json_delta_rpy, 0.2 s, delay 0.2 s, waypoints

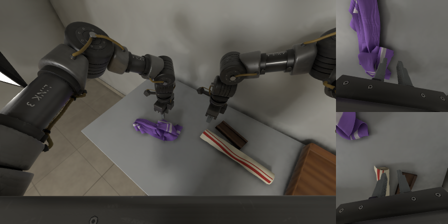R 494 -206 111, 0 0 -100, 89 -46 0, 26. L 543 15 77, 0 0 -100, 86 -52 0, 26. Base. Head 0 54. Camera 122 -1 672, 59 0 -81, 0 -100 0

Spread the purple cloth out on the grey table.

{"right": {"position": {"x": 0.7, "y": 0.6, "z": -0.2}, "rotation": {"roll": 0.1, "pitch": 0.0, "yaw": -0.1}}, "left": {"position": {"x": 5.4, "y": 14.9, "z": -64.7}, "rotation": {"roll": 0.0, "pitch": -0.5, "yaw": -5.0}}, "base": {"forward": 0.1, "left": 0.0, "turn_left": 0.1}, "head": {"pan": 0.0, "tilt": -0.1}}
